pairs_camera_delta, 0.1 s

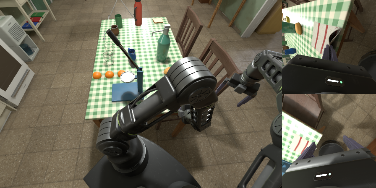R 474 21 684, 0 56 83, 77 53 -36, 110. L 250 91 822, -6 -14 99, 7 99 14, 3. Camera 1526, 0 -56 -83

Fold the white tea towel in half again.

R: position x=+0 y=+0 z=+0 rotation rx=+0.0 ry=+0.1 rz=+0.0 | L: position x=+0 y=-3 z=+3 rotation rx=-13.5 ry=+1.0 rz=-0.6 grip=-3
